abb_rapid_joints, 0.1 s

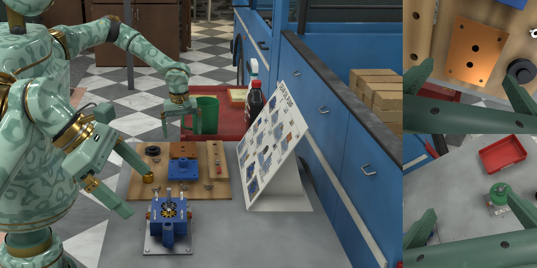R joints -5 60 53 141 120 -127 -99, 352 -430 345, 68 -2 -73, -15 -98 -12, 110. L joints 102 70 -123 103 -118 72 -70, 431 417 79, 7 3 -100, -99 -8 -7, 108. Torso joints 383. Base. Camera 438 -1152 763, 3 91 -40, 100 -3 1
T_ROB_R: MoveAbsJ [-4.9,60.5,52.6,140.8,119.7,-126.6,-98.6], vmax, fine, tool0;
T_ROB_R: g_MoveTo 110.0;
T_ROB_L: MoveAbsJ [102.3,69.7,-123.3,102.7,-117.9,72.2,-70.4], vmax, fine, tool0;
T_ROB_L: g_MoveTo 108.0;
Set_torso [383.0];
Set_base [0.0,0.0,0.0];

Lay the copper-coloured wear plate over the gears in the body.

T_ROB_R: MoveAbsJ [-4.9,60.4,52.5,140.8,119.6,-126.6,-98.6], vmax, fine, tool0;
T_ROB_L: MoveAbsJ [100.0,67.0,-123.4,98.3,-113.4,71.8,-77.6], vmax, fine, tool0;
